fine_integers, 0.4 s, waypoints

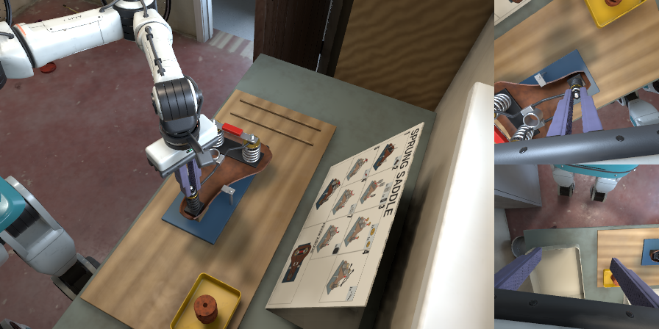R 342 -6 389, 0 0 -100, 0 100 0, 128. L 390 390 162, 0 0 -100, -18 -98 0, 14. Base. Camera 746 100 870, -34 47 -81, 79 61 2
34206,-638,38882,0,-31413,-5,12800,38984,39004,16218,31283,-2822,-23,1403,0,0,0

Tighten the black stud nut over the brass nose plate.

34214,-613,38877,0,-31413,-6,12800,38990,38986,16231,31093,-4455,-23,2403,-20,-2,0
